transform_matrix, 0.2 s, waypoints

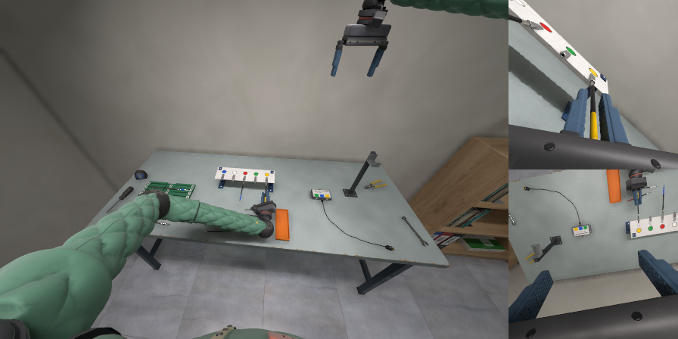R 800 -298 741, 0 0 -100, 0 100 0, 110. L 784 -35 121, 100 -1 7, -5 -86 51, 16. Camera 150 0 879, 74 3 -67, 4 -100 0
right matrix: -1.000 0.001 -0.002 0.800 0.001 1.000 0.001 -0.298 0.002 0.001 -1.000 0.741; gripper: 0.110
left matrix: -0.053 -0.046 0.998 0.784 0.516 -0.857 -0.013 -0.035 0.855 0.514 0.069 0.121; gripper: 0.016

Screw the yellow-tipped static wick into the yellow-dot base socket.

right matrix: -1.000 0.000 -0.002 0.800 0.000 1.000 0.001 -0.298 0.002 0.001 -1.000 0.742
left matrix: -0.033 -0.025 0.999 0.784 0.879 -0.476 0.017 -0.034 0.476 0.879 0.037 0.120
